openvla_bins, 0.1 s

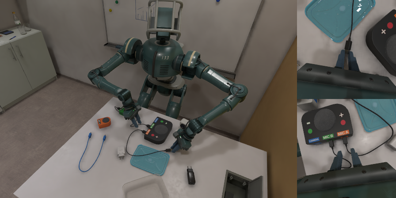R -66 153 1120, 34 84 43, -48 55 -68, 27. L 144 290 1050, -48 71 51, -15 -64 75, 12. Base. Camera 907, 3 -77 -64

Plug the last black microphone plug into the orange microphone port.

124 127 127 129 127 127 63 128 124 125 128 128 128 0 128 128 128
